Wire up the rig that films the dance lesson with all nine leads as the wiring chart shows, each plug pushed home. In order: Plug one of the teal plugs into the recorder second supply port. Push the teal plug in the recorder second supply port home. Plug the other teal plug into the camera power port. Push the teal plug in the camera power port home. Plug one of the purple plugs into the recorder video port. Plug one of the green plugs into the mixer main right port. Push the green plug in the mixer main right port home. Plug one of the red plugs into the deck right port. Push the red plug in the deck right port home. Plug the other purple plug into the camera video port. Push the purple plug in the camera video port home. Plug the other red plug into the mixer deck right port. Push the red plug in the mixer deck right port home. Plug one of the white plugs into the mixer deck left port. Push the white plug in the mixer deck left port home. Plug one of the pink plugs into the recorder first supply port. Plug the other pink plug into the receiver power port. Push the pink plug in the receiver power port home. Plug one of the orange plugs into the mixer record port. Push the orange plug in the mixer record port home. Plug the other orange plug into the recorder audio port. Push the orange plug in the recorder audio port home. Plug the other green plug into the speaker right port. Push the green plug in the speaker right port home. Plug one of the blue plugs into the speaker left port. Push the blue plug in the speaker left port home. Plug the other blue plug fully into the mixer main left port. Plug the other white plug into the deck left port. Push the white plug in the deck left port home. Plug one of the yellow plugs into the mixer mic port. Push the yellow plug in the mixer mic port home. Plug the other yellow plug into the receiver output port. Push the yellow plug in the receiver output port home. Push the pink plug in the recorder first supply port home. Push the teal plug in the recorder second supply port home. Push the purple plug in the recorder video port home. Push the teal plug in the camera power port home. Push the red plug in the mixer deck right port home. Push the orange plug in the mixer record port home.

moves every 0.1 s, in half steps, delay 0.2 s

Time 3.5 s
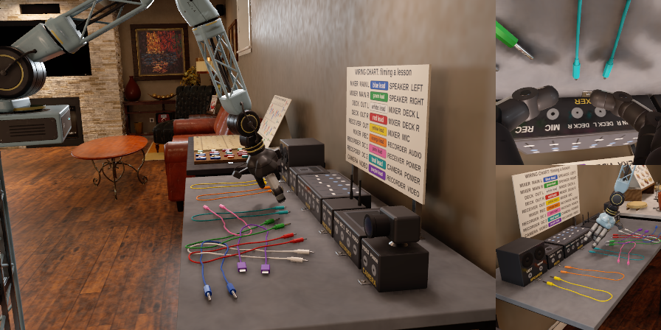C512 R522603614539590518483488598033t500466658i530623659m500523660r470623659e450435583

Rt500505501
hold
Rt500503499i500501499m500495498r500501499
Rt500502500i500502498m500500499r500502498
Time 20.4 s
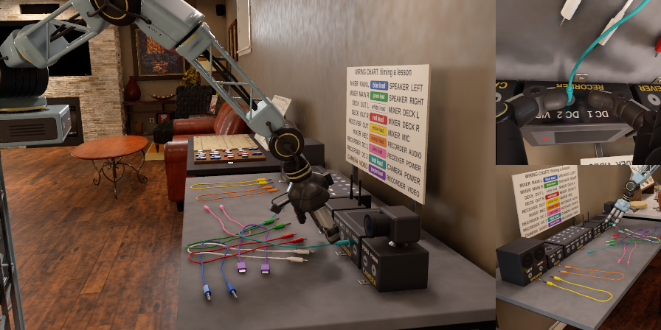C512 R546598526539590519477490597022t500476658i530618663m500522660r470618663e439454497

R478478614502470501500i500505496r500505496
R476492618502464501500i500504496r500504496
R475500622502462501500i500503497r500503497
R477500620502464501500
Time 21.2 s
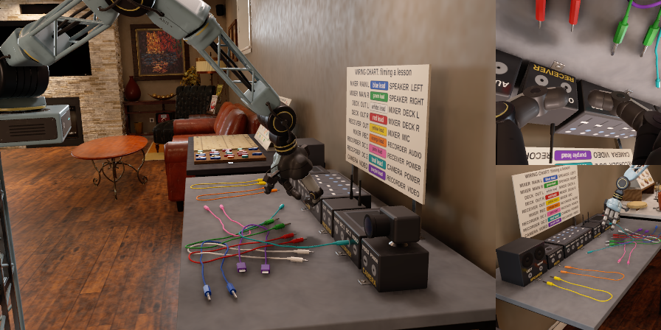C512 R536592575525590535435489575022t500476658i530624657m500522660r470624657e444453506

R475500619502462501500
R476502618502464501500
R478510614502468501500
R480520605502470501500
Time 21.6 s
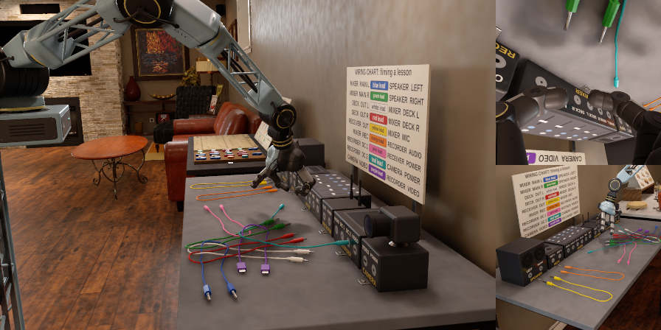C512 R530592600514590541417488555022t500476658i530624657m500522660r470624657e450459513

R481536589502476501500
R485546573500484500500
R488546555500490500500
R491538540500492500500
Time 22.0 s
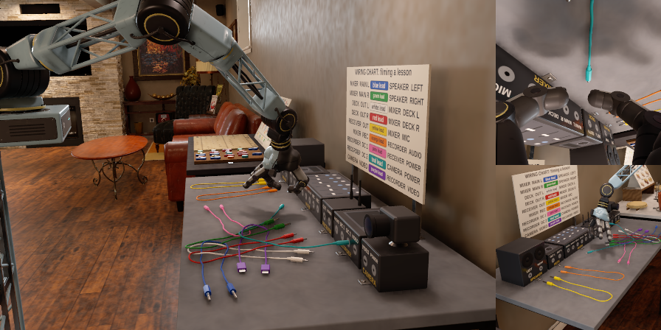C512 R526599620506590543409488539022t500476658i530624657m500522660r470624657e457468523

R496520519
R498506506
hold
hold
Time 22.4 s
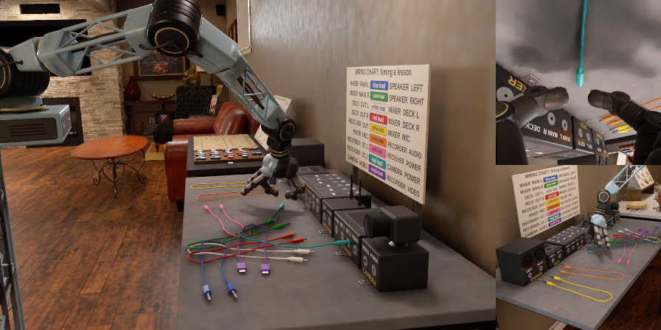C512 R525604625505590543407488536022t500476658i530624657m500522660r470624657e459472527

R495522507
R490542515
R490548515
R494538508
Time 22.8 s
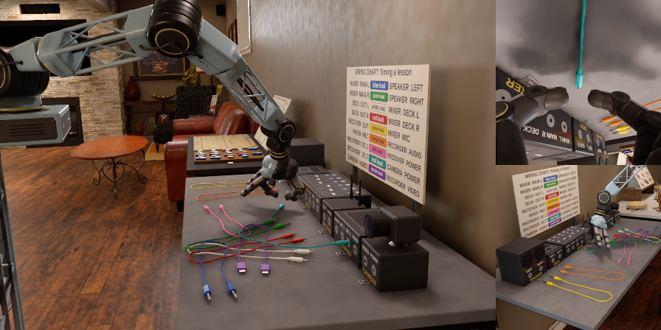C512 R524608627505590543407487536022t500476658i530624657m500522660r470624657e460475529

R497530505
R499524502
R500514500
R497508498
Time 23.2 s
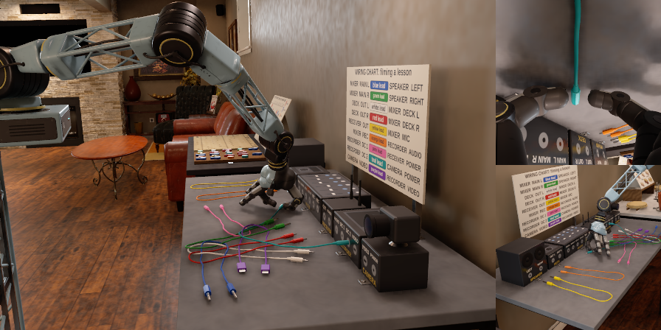C512 R524615628505590543408488536021t500477657i530624657m500522660r470624657e461479530

hold
Rt500499502
Rt500500502m500499500
R497504498t500503501m500495500
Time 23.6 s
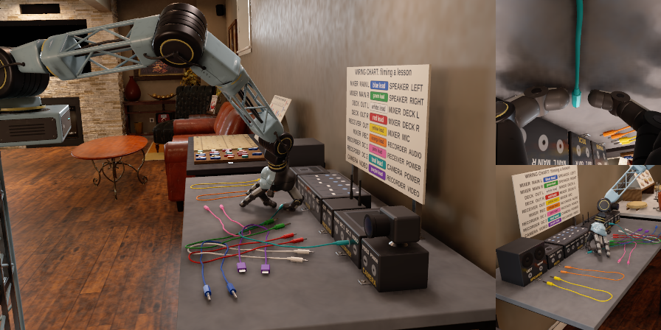C512 R524615628505590543407488536021t500477657i530624657m500522660r470624657e461479531

hold
R497504498t500503501m500495500
Rt500503501m500495500
Rm500495500
Rt500503501m500495500
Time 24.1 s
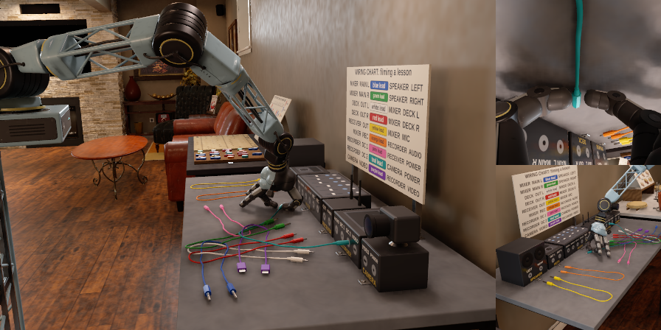C512 R523615627505590543407488536012t500481657i530624657m500516660r470624657e461479530

Rt500503501m500495500
Rt500503501m500495500
Rt500501500m500496498
Rt500501499i500497503m500496497r500497503
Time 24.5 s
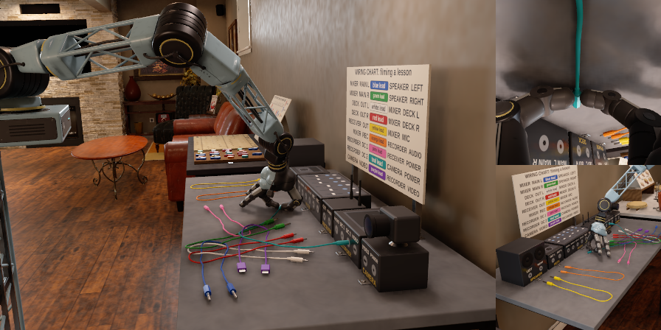C512 R523615627505590543407488536005t500483657i530624657m500512660r470624657e461479530

R497498500t500503499i500495504m500494497r500495504
R497492500t500503499i500494505m500494497r500494505
R499484502t500504498i500496503m500493497r500496503
R500478500t500505497i500495504m500493496r500495504
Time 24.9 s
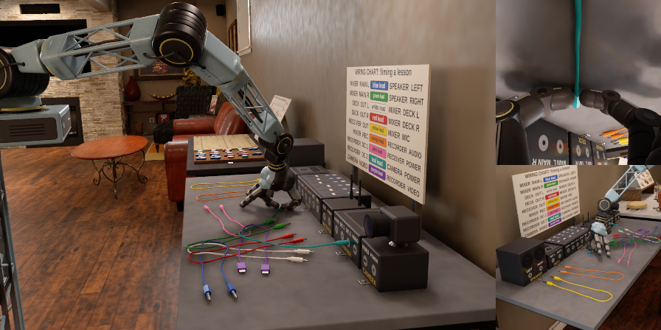C512 R523614627505590543408488536004t500483658i530620661m500511660r470620661e461478530

R500474500i500493505m500492496r500493505
R500476500t500506497i500492506m500491495r500492506
R500484500i500493505m500490495r500492505
Rt500507496i500493505r500493505
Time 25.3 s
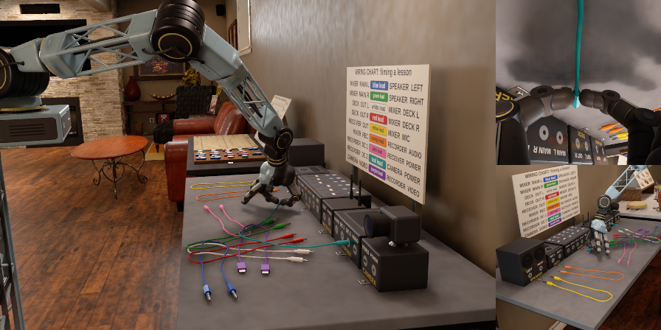C512 R523610627505590543408488536004t500483658i530613666m500511660r470613666e460475530

Ri500494504m500489494r500493504
Rt500508495i500495503m500488493r500493504
R500498500
R500486500t500509495i500496502m500486492r500495503
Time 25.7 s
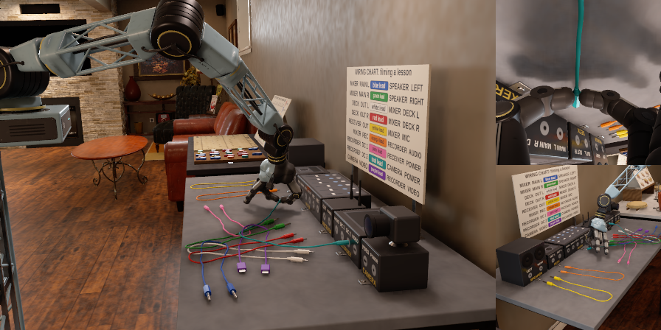C512 R523609627505590543408488536004t500483658i530606671m500511660r470605671e460474529

R500470500t500510495i500495502r500495503
R500454490i500495503r500494503
R499444477i500494503
R501444454t500510494i500495503m500484490r500497501
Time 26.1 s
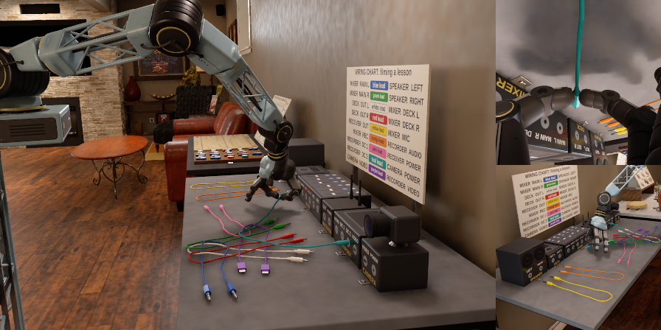C512 R523603627505590543408488536004t500484658i530601673m500511661r470599675e459470528

R498450437m500485491r500498501
R497456427i500497501m500484490
R497456427t500512492i500499500m500481488
R497456427
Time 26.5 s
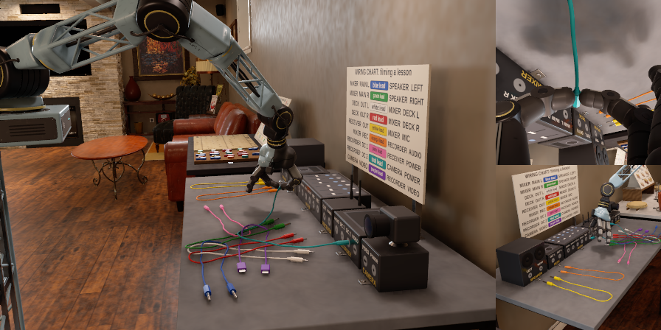C512 R523593615505590543407488536004t500484658i530596676m500511661r470596676e453462518

R497456427t500513492i500502499m500479487r500502499
R498460423t500514492i500504498r500503498
R500462424t500514491i500505498m500478486r500505497
R501468422502502501500t500515491i500505498m500478485r500505498
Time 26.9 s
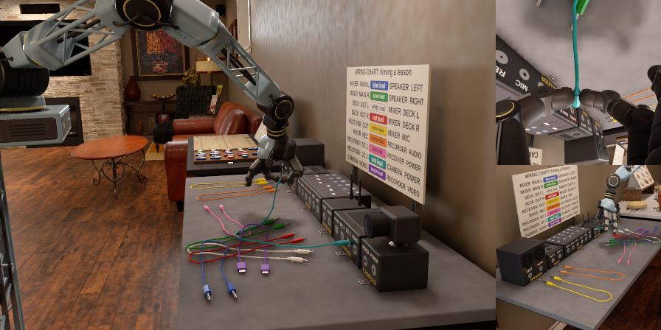C512 R522583599505590543407488536004t500484658i530597675m500511661r470597675e445457506

R503474419500504500500t500515490m500477484
R504482417500504500500i500501499m500476484
R505486416500504500500i500499500m500477485r500498501
R505494416500504500500t500512493i500496502m500482489r500496502
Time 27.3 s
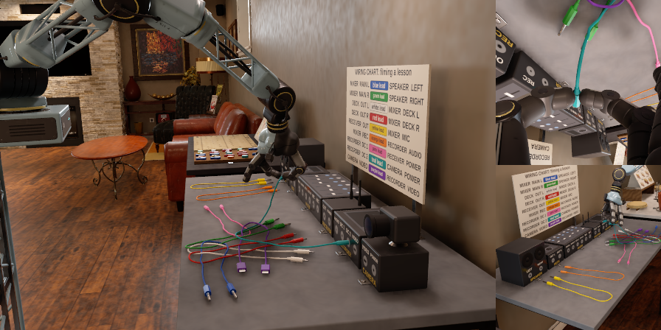C512 R523578582507590543408488538004t500484658i530601673m500511661r470602673e438455495

R507494414500506500500t500510494i500494503m500484491
R508496415499506502500r500496502
R508494415499506502500
R507496417500506500500
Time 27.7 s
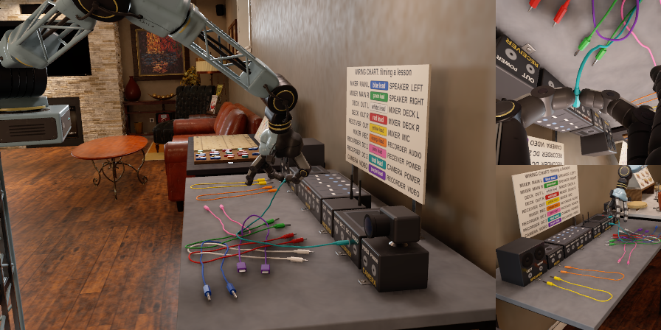C512 R524576564508590543410488542004t500484659i530596676m500511661r470598675e431456486

R507496414500506500500
R507496414500506500500e469514464
R508496415498506499500e471512468
R508496415498506499500e472510470
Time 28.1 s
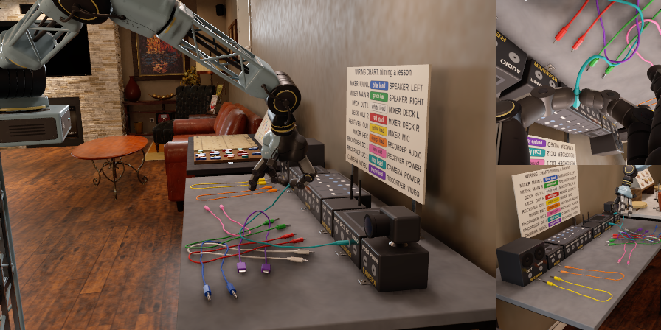C512 R526575546510590543412488545004t500484659i530595676m500511661r470597676e424458479

R507494417
R507496417500504500500
R508496415500506500500
R508496415500506500500
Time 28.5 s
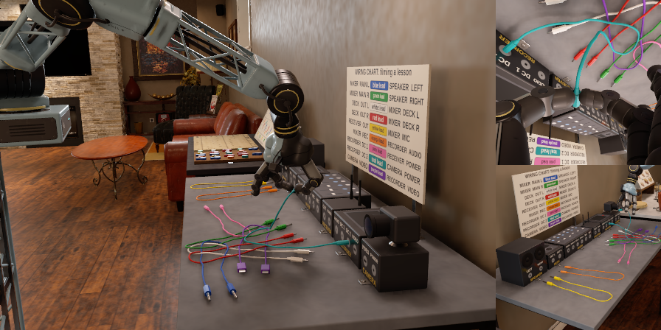C512 R528574528512590542413489548004t500484659i530595676m500511661r470596676e419461473

R507496414498506499500
R505496416498506499500
R505494416499506502500
R505496416499508502500
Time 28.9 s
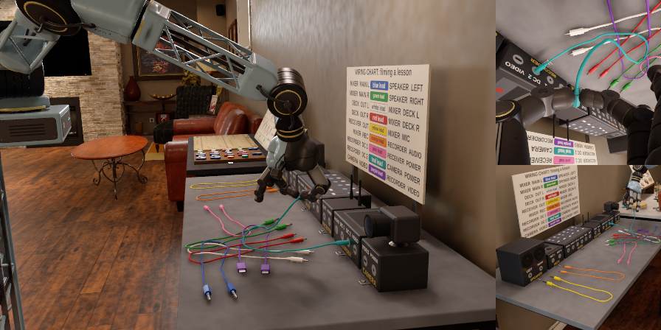C512 R529573510514590541415489552004t500484659i530595676m500511661r470596676e415464469

R504498422498506499500
R500500451r500499500
R498500482
Rt500511493m500483490r500498500
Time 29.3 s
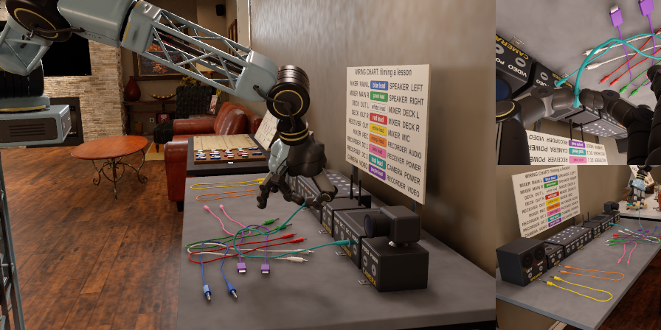C512 R530573495515590541417489555004t500484659i530595676m500511661r470596676e412466466

Rt500510494m500485491
R500498497500502500500
R500500473500504500500
R499500438500504500500e488520486
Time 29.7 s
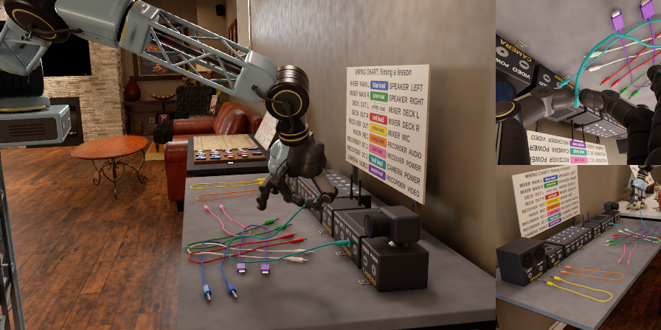C512 R530573494516590540418489556004t500484659i530595676m500511661r470594676e412466466

R497500417500506500500e485526482
R497500414500506500500
R497500417500506500500
R495502416498508499500
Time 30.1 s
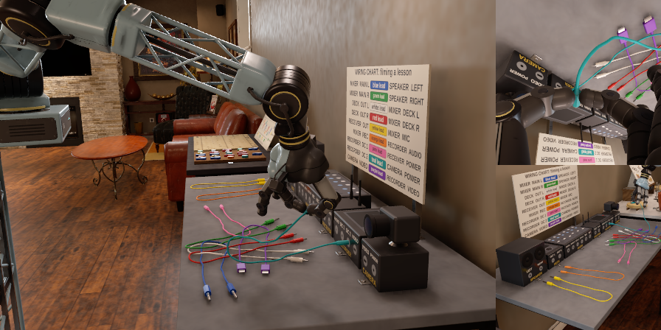C512 R530573479517590540420489559004t500484659i530595676m500511661r470594676e410471463

R495502413498508499500
R497502414498506499500
R497502417500506500500
R497502417500506500500t500510493
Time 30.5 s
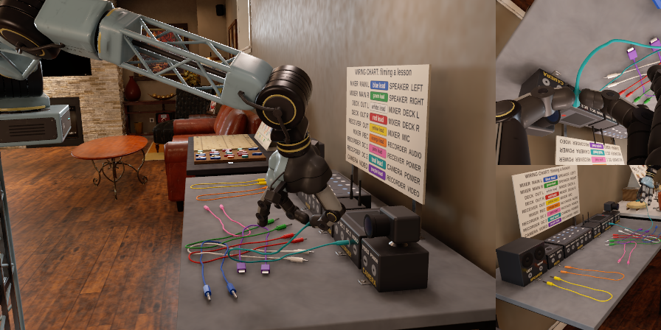C512 R529573461520590539423490563004t500484659i530595676m500511661r470594676e409475461

R495502416498508499500t500511493m500484490
R495500416497508500500t500513492m500481488r500501500
R495500416497508500500t500511493i500498501m500484490r500499501
R497504417498508499500t500512492i500499500m500482489r500500501
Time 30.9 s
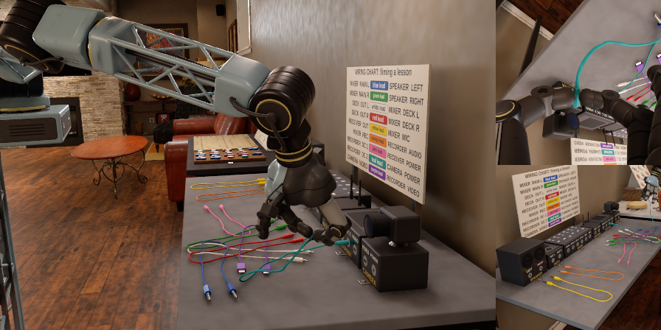C512 R528573443522590538426490566004t500484659i530595676m500511661r470594676e410482461

R499514436498510499500t500514491m500479486
R504526463498514499500t500516490m500476484
R509532511497516500500t500517488m500474481
R510532551497514500500t500518488e468478483
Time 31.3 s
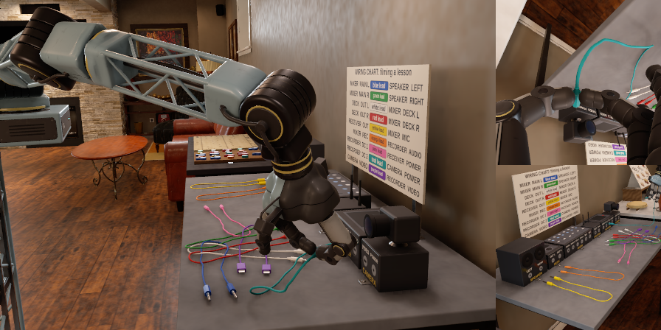C512 R528576430525590536431490572004t500484659i530594676m500511661r470594677e414489463

R509530577498512499500t500517488r500500499
R509530582498510499500t500519487m500471479
R510528580498510499500t500520486m500470478
R509530582500510497500
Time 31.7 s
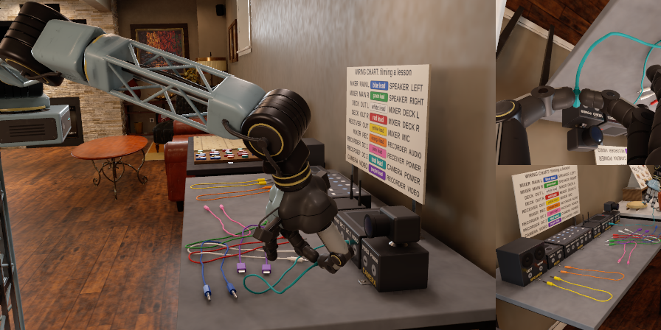C512 R531583443528590532438491578003t500484659i530594676m500511661r470594677e409484460

R510530580500510497500
R510530580500510500500
R516534578500516500500
R522538574498526499500
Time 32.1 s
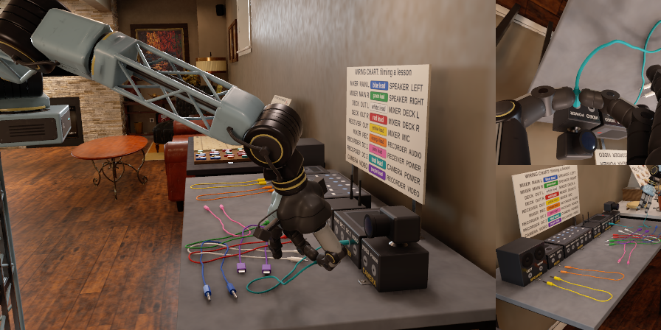C512 R533590459531590529444492583003t500484659i530594676m500511661r470594676e409479460

R515538562498534499500
R508532552497540498500
R514534539497540498500
R532536535498534499500
